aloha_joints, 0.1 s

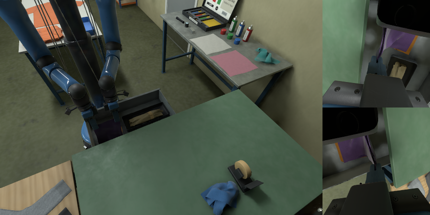R joints -23 5 91 -5 -76 -67, 519 -55 214, 36 5 -93, 93 -1 35, 3. L joints -21 4 93 -5 -76 -67, 518 66 214, 36 -5 -93, -93 -3 -36, 3. Torso joints 800. Base. Camera 1115 55 1007, -56 27 -78, 42 91 2
[-0.372, 0.076, 1.615, -0.090, -1.331, -1.176, 0.03, -0.394, 0.089, 1.597, -0.092, -1.330, -1.168, 0.03, 0.800, 0.000, 0.000, 0.000]

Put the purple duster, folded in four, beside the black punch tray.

[-0.357, 0.115, 1.526, -0.081, -1.290, -1.193, 0.00, -0.380, 0.127, 1.510, -0.083, -1.287, -1.178, 0.00, 0.800, 0.000, 0.000, 0.000]
